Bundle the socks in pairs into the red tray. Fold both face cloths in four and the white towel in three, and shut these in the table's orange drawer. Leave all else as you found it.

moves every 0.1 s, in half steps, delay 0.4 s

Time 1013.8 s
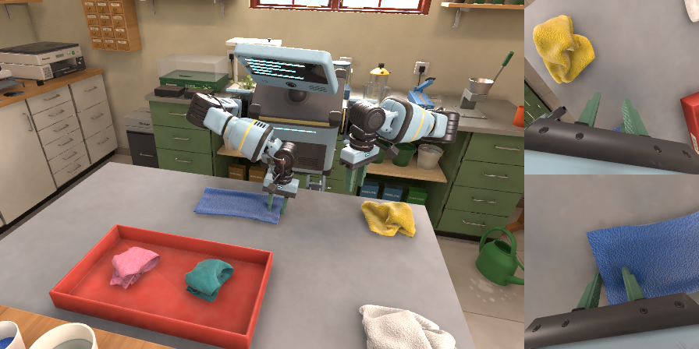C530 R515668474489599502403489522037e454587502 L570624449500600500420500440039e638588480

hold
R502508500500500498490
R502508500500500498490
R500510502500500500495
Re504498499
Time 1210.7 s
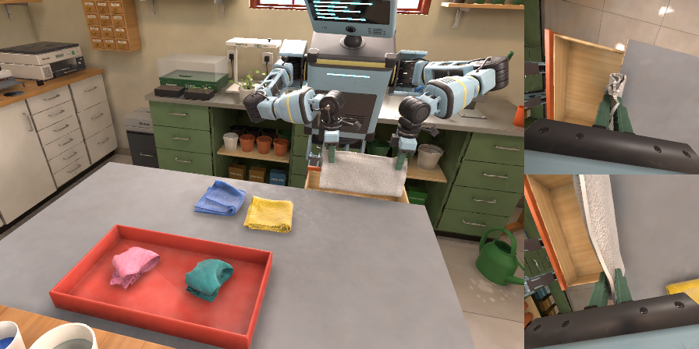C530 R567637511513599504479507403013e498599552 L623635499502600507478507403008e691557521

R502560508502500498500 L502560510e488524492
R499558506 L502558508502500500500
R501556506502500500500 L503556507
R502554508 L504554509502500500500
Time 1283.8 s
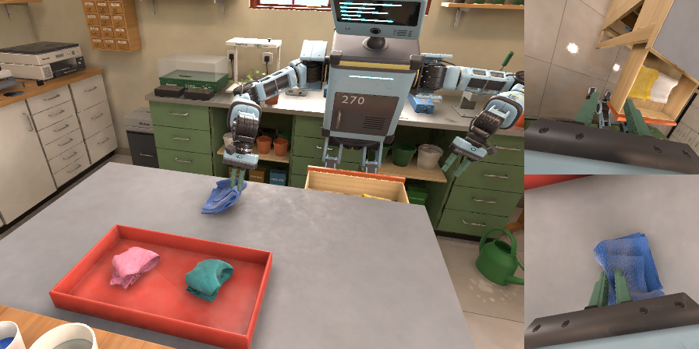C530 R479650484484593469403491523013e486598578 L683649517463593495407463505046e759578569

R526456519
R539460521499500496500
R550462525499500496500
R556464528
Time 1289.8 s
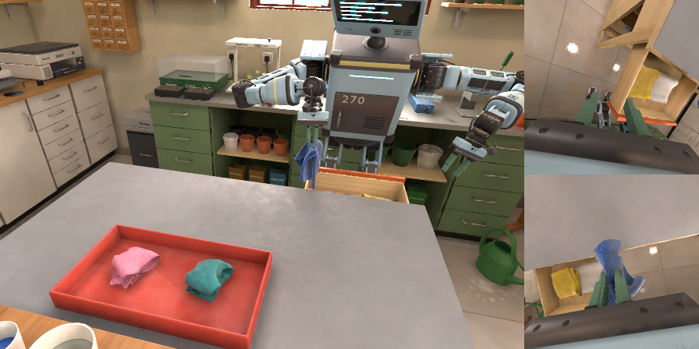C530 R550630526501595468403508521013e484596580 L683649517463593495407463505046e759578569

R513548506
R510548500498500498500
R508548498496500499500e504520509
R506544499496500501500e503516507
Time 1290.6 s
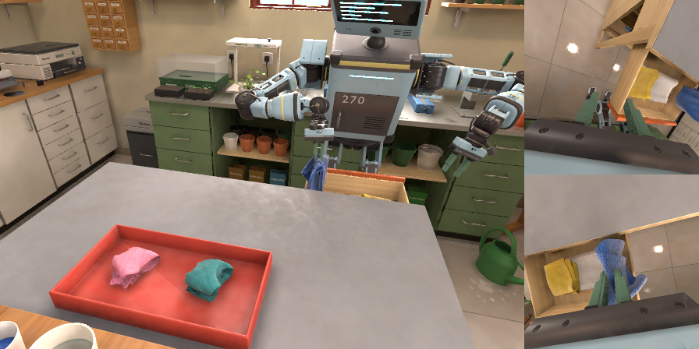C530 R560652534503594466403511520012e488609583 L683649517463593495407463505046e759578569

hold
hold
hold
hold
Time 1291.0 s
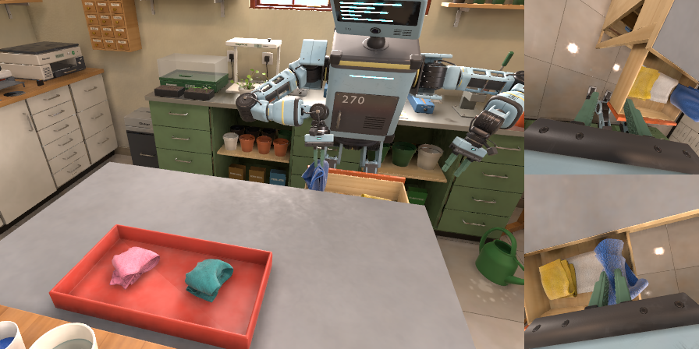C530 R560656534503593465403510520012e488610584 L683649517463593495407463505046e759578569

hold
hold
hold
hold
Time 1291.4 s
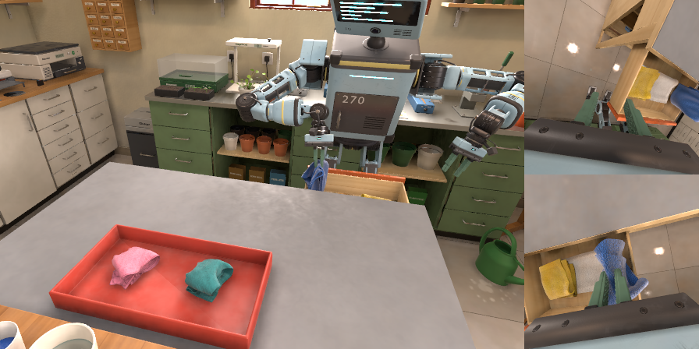C530 R560656534503593465403510520012e488610584 L683649517463593495407463505046e759578569

hold
hold
hold
hold
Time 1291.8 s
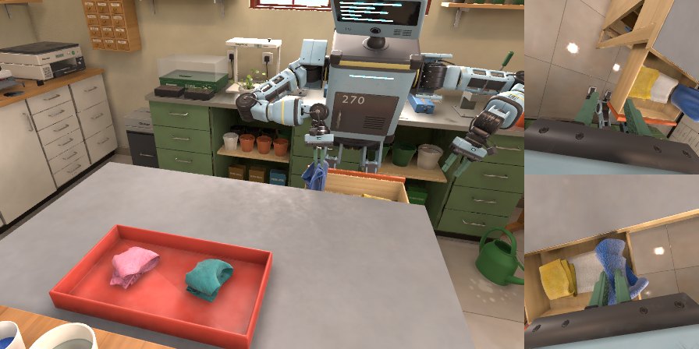C530 R560656534503594465403510520012e488610584 L683649517463593495407463505046e759578569

hold
hold
hold
hold
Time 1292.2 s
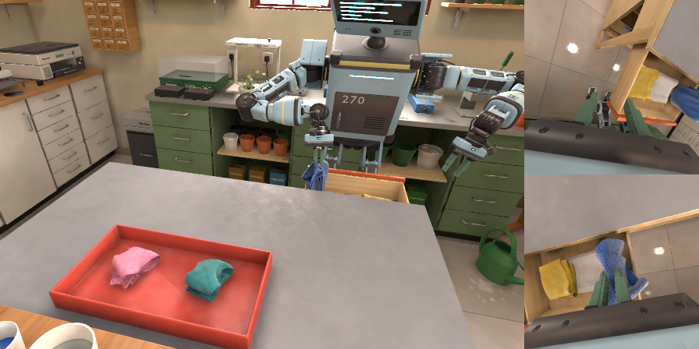C530 R560656534503594465403510520012e488610584 L683649517463593495407463505046e759578569

hold
hold
R496478499
R491454498502500502500
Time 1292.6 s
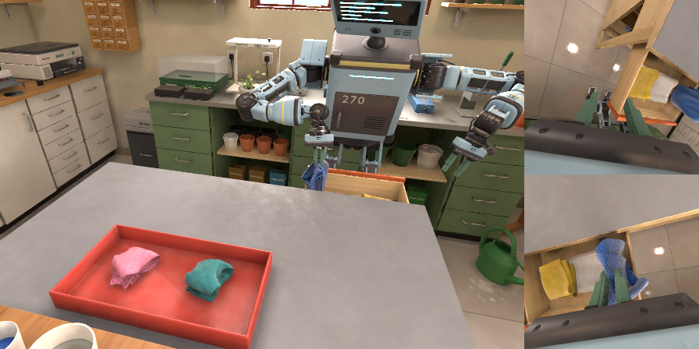C530 R560656534503594465403510520012e488610584 L683649517463593495407463505046e759578569

R489438498
R489436498505502503500
R487436496
R485442495504500501500
R476452492502500502500
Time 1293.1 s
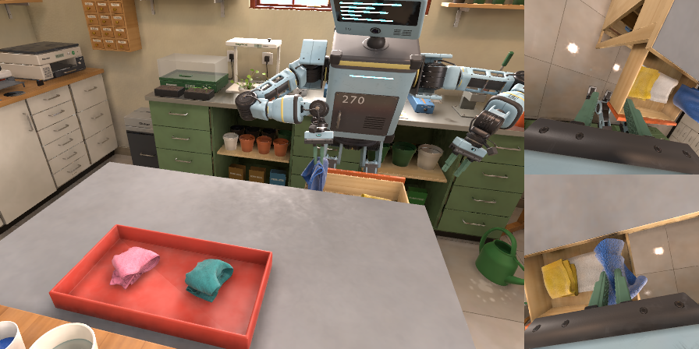C530 R559651533502594465402510520012e487608583 L683649517463593495407463505046e759578569

R469460488503500504500
R457466480e482466514
R444468472502502502500e476464525
R430470467502502502500
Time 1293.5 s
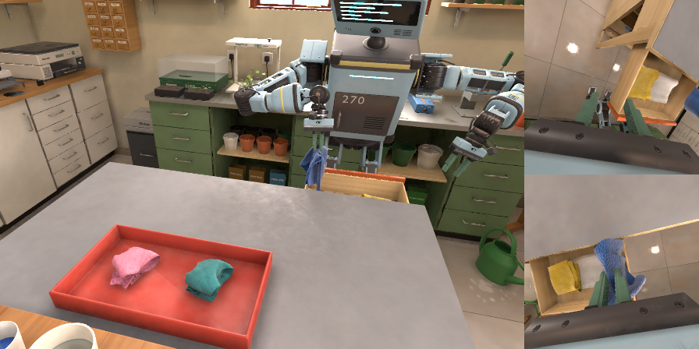C530 R556636532501595468402508520012e486600580 L683649517463593495407463505046e759578569

R425472459501500504500
R422478456501500504500
R424482454
R428488453
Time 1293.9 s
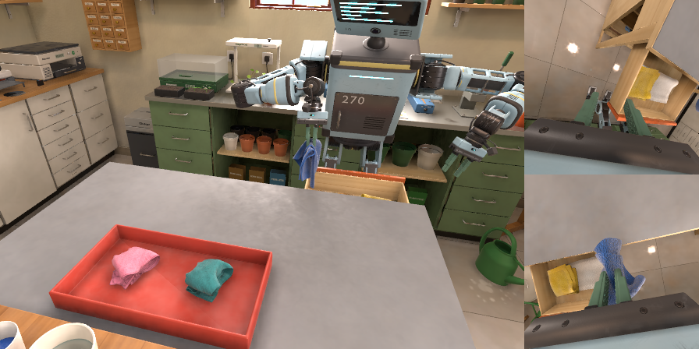C530 R547630528499595469402506521012e483595582 L683649517463593495407463505046e759578569

R434492452
R435498447
R434500443
R433500440
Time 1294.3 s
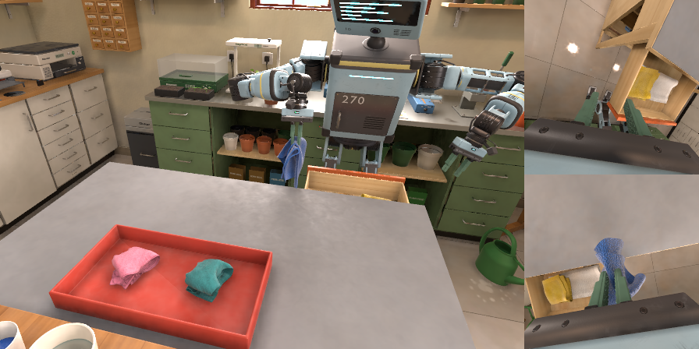C530 R529624518498596471402504521012e479590589 L683649517463593495407463505046e759578569

R435500439
R440500442e508494478
R449500445e510492476
R460502453496500503500
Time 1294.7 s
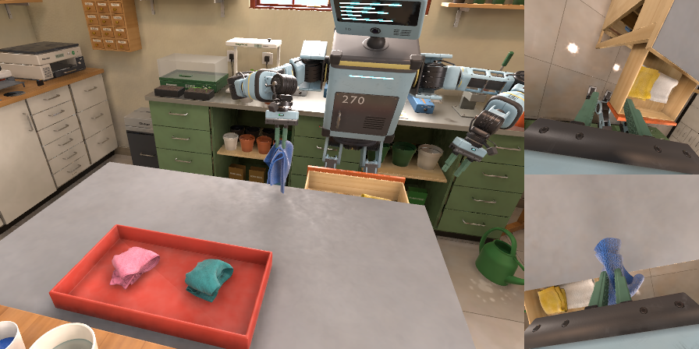C530 R517624508498596471402504521012e479589588 L683649517463593495407463505046e759578569

R474504462
R492510471496500501500
R508518476496502499500
R521532480495500497500
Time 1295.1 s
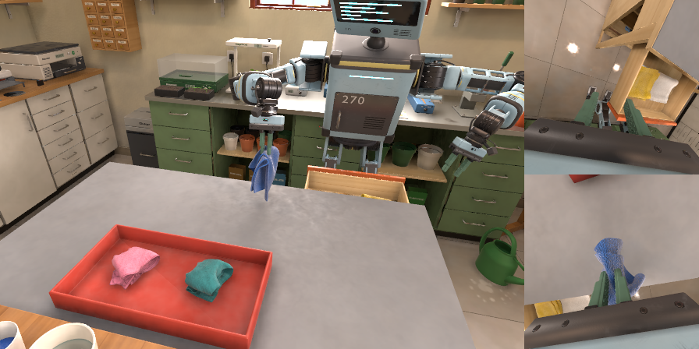C530 R504624496498596470402504521012e481588583 L683649517463593495407463505046e759578569

R529538482495500497500
R533542483495500497500
R534538487
R535538491
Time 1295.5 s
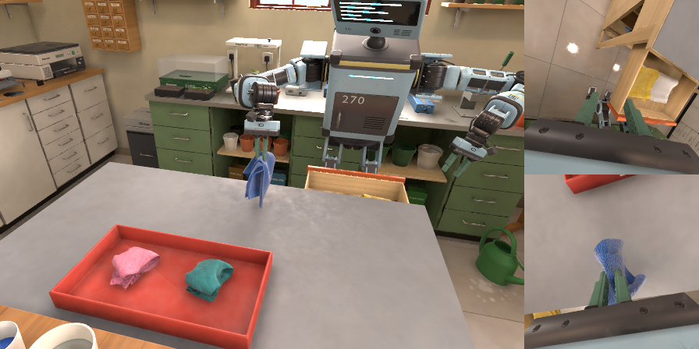C530 R501627489497595468402504521012e483590579 L683649517463593495407463505046e759578569

R537534491
R539534490
R539532490
R539532490
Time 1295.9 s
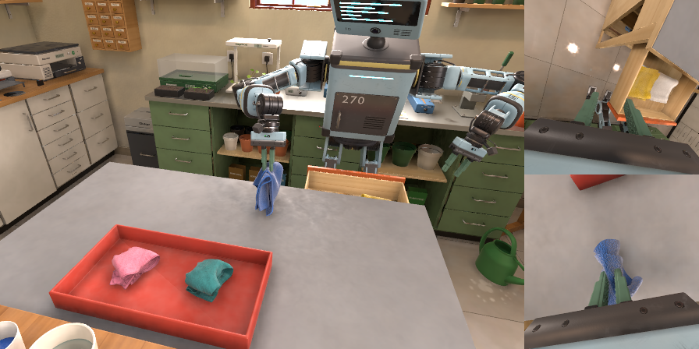C530 R509636485499594465402506521012e486595576 L683649517463593495407463505046e759578569

R539532492
R539532492
R539530490e515510485
R537530491
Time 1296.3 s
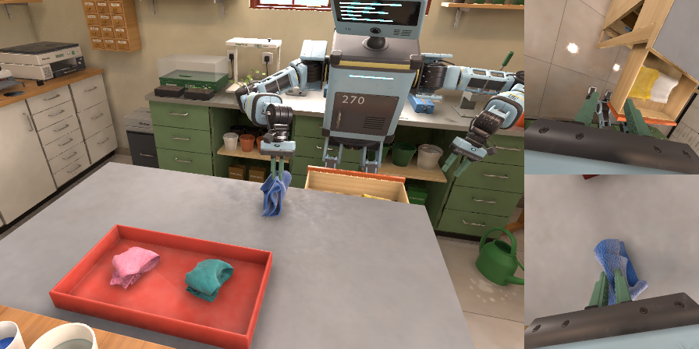C530 R516642483499594465402506521012e489598574 L683649517463593495407463505046e759578569

R537528491500500502500
R537530493501500504500
R537528491501502504500
R535526491501502506500
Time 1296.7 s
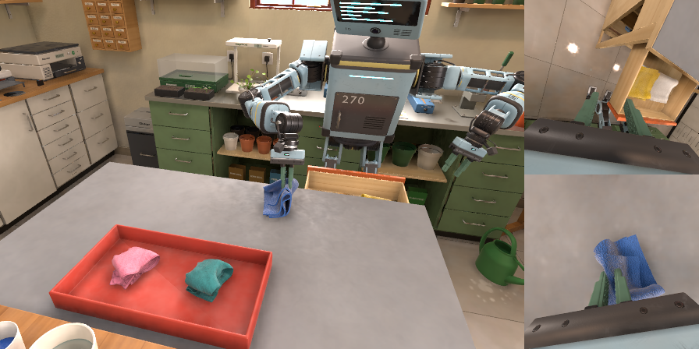C530 R524649482499594465402506521012e492602570 L683649517463593495407463505046e759578569

R533522492501502506500
R531520494502502508500
R529518494502502508500
R527516495502502510500
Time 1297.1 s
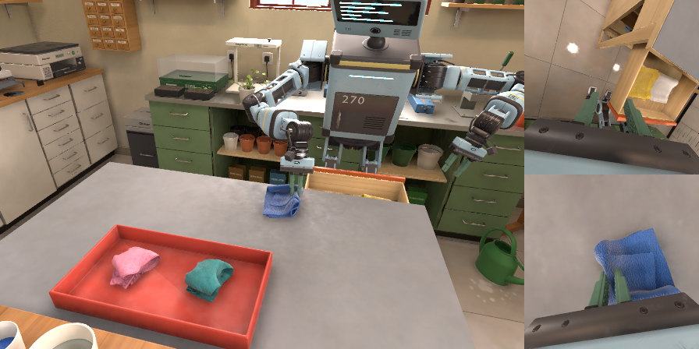C530 R532656480497594466402504521012e497605566 L683649517463593495407463505046e759578569

R525516493502502510500
R525514493502502512500
R526512495502502512500
R522510496502502512500
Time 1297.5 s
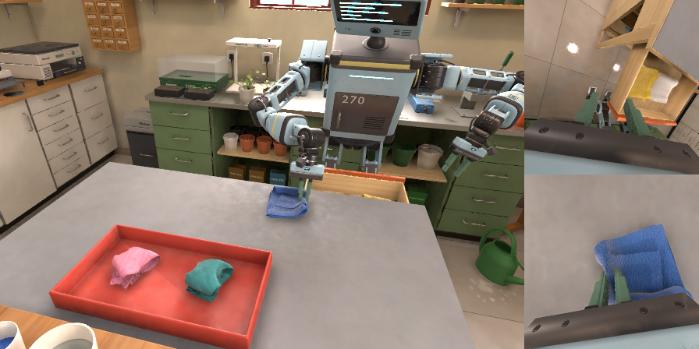C530 R539660478491594467402499522012e503607562 L683649517463593495407463505046e759578569

R518510497502502510500
hold
R504502499
hold
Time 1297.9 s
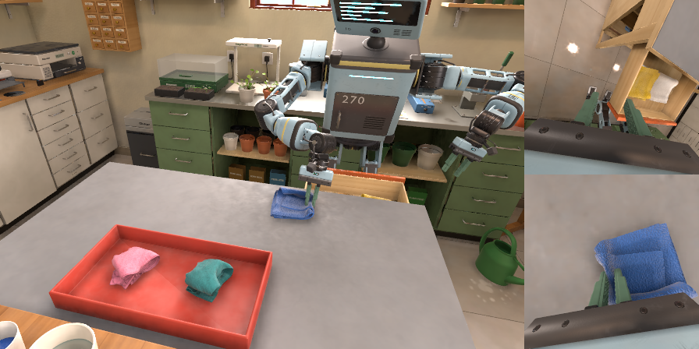C530 R544663477483593469403491523012e509608557 L683649517463593495407463505046e759578569

hold
hold
R500500500500500500509
R500500500500500500512
R500498500
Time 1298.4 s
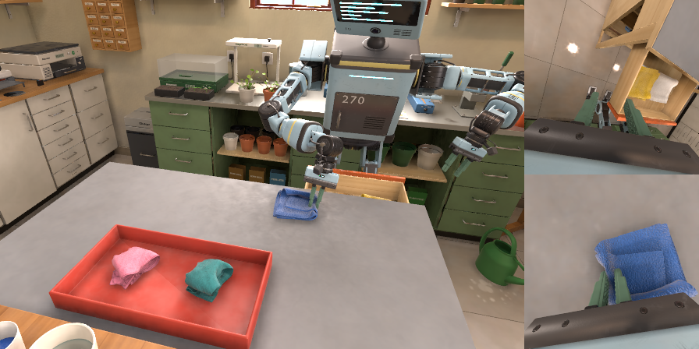C530 R547664477479593469404486524012e513609555 L683649517463593495407463505046e759578569

R500496500500500500509
R502492500
R500488502502498500507
R503474504504494499500
R503460507506488499504e487474496
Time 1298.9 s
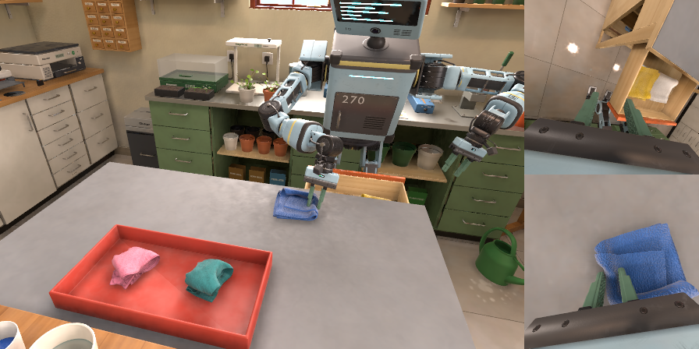C530 R547664477479593470404487524031e512609555 L683649517463593495407463505046e759578569

R502456512508482500500
R503460514510478500500
R505470515510476500500
R507480517511472502504
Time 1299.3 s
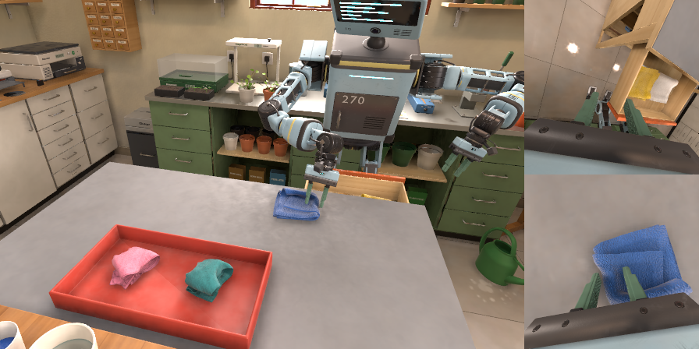C530 R547661477480593470403487522040e512607555 L683649517463593495407463505046e759578569

R507486517509470502500
R507488517507468503500
R510488519507466505500
R510490520509466504503
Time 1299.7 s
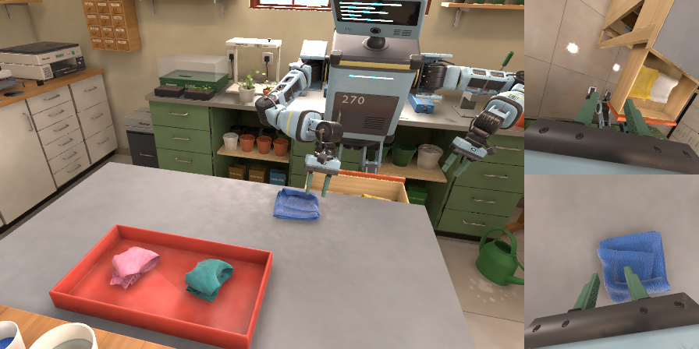C530 R548653480485595474401486506044e509602554 L683649517463593495407463505046e759578569

R510492519507466505500
R509492517505468505500
R509492515505472503500
R507494513504476501500
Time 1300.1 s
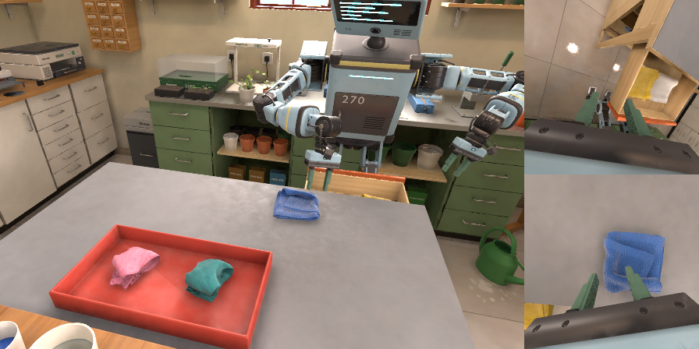C530 R550650483488596476403484481048e507600555 L683649517463593495407463505046e759578569

R503496507504486501500
hold
R502500500500500500500
hold
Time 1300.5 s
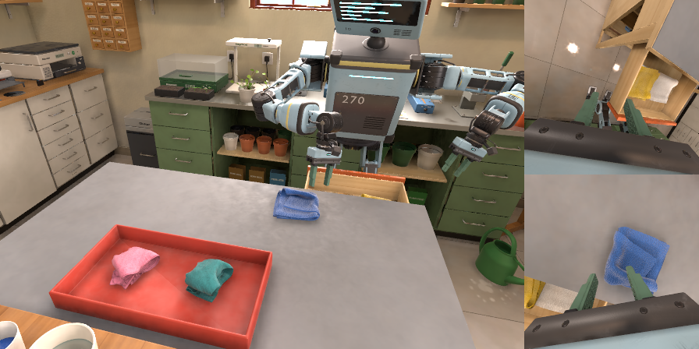C530 R552648487491597478411482459051e505599556 L683649517463593495407463505046e759578569

R498504502500500500495
R494520509503494504500e494500503
R489538518507488507497e495504505
R488546521507486507500
